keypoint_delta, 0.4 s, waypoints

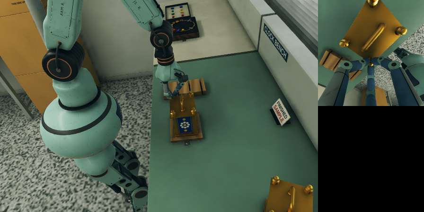R -53 602 731, -1 100 0, -99 -1 -17, 6, tips 0 -12 146, 10 4 145, -10 5 145. Base. Camera 755, -11 66 74, 99 17 0

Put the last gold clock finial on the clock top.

R500497500496501499505501501t500498500i500501500m499500500 B500500500
